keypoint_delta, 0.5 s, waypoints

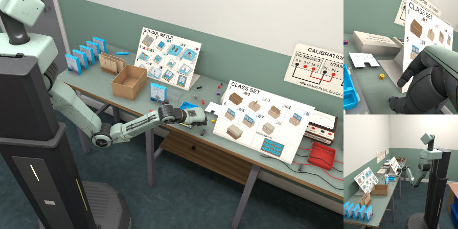R 163 1063 1085, 24 91 33, 93 -32 20, 13, tips 19 33 149, 20 79 150, 8 53 90, -13 49 80. Base. Camera 1947, 2 68 73, 100 -2 0

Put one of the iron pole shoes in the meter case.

R517505495477501496469521464t500500500i500500500m500500500r500500500
